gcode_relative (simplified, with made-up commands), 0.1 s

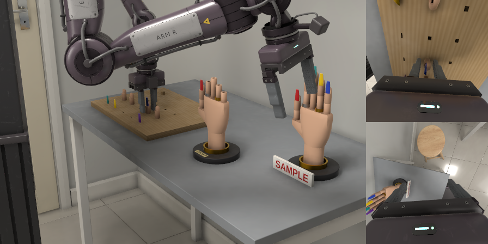R 449 -366 1025, 23 -8 -97, -85 -51 -16, 110. L 337 399 787, -1 0 -100, 97 24 -1, 31. Base. Camera -64 -1261 1346, 28 90 -34, 95 -31 -2

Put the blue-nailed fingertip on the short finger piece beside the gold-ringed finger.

T2 G91 G1 X0.0 Y0.0 Z0.0 A0.0 B0.0 C0.0 S0.0
